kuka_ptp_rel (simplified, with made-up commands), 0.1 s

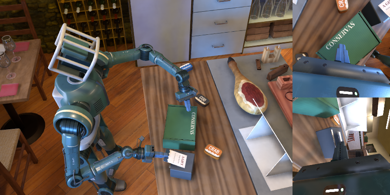R joints -9 22 -26 118 -28 -33 -41, 475 -148 954, 96 16 -25, 25 -3 97, 0. L joints 80 36 -84 79 88 -67 -14, 584 138 1020, 21 -32 -93, -83 -55 1, 0. Torso joints 490. Base. Camera 591 -1075 2381, -14 68 -72, 99 14 -7

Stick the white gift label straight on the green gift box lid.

R: PTP_REL {A1 1.48, A2 1.18, A3 -1.03, A4 2.52, A5 2.58, A6 -3.54, A7 -1.43}
R: GRIP(0.0)
L: PTP_REL {A1 0.02, A2 0.07, A3 0.00, A4 0.16, A5 -0.04, A6 0.00, A7 0.09}
L: GRIP(1.2)
